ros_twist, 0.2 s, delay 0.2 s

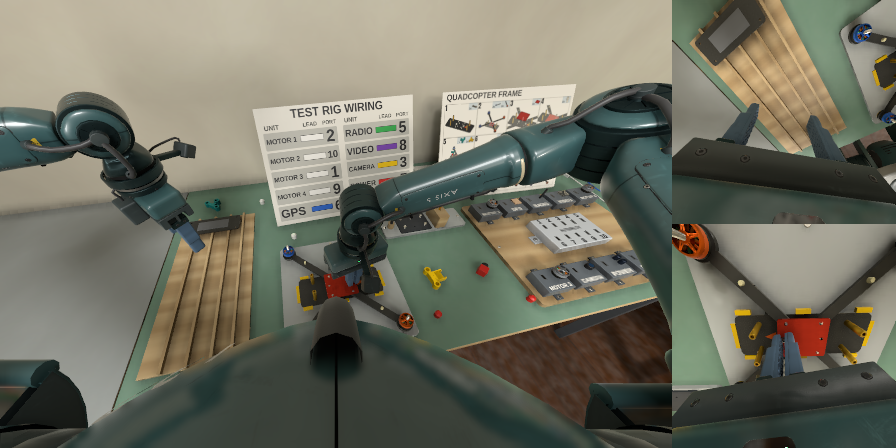R 348 -36 34, -1 0 -100, -41 91 1, 5. L 376 286 149, 1 0 -100, -58 -81 0, 68. Base. Head 0 48. Camera 108 0 478, 67 0 -74, 0 -100 0

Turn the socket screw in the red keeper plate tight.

right_twist: {linear: {x: 0.000, y: 0.000, z: 0.000}, angular: {x: 0.00, y: 0.00, z: 0.00}}
right_gripper: {position: 0.016}
left_twist: {linear: {x: 0.000, y: 0.000, z: 0.000}, angular: {x: 0.00, y: 0.00, z: 0.00}}
left_gripper: {position: 0.068}
cmd_vel: {linear: {x: 0.000, y: 0.000}, angular: {z: 0.00}}
head: {pan: 0.00, tilt: 0.00}
